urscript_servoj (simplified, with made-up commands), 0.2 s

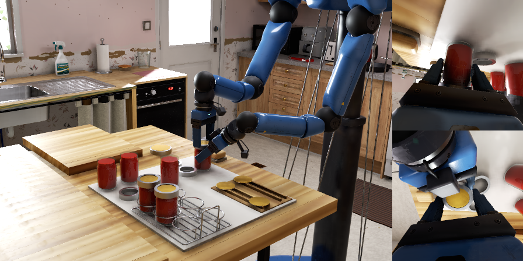R joints -22 33 77 0 -110 88, 579 -15 118, 0 0 -100, 91 41 0, 69. L joints -13 10 89 34 -66 -49, 577 -12 63, 40 -61 -69, 84 55 0, 66. Torso joints 835. Base. Camera 1396 1382 669, -47 -83 -30, -87 49 1
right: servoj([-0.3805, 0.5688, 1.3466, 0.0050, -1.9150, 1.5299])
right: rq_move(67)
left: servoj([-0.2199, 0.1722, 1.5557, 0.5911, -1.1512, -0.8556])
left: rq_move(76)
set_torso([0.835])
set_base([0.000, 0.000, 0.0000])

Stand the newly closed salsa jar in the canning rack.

right: servoj([-0.3803, 0.5666, 1.3527, 0.0050, -1.9188, 1.5558])
right: rq_move(26)
left: servoj([-0.2249, 0.1660, 1.5630, 0.5765, -1.1365, -0.8313])
left: rq_move(117)
